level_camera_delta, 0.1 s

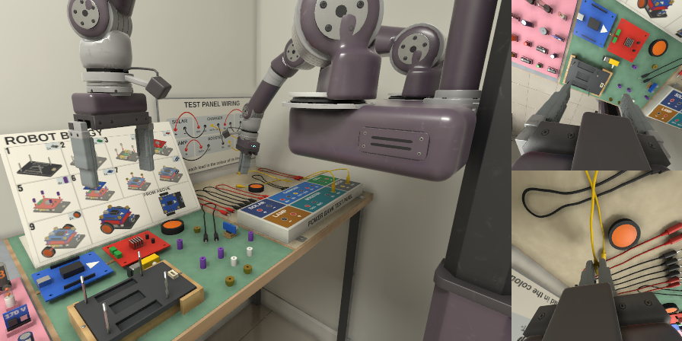R -47 289 1027, -17 99 0, 46 8 -89, 11. L -221 125 437, 0 100 0, 47 0 88, 94. Base. Camera 358, 0 27 96, 100 -1 0

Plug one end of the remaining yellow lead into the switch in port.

R523495479508464499499 L500500500
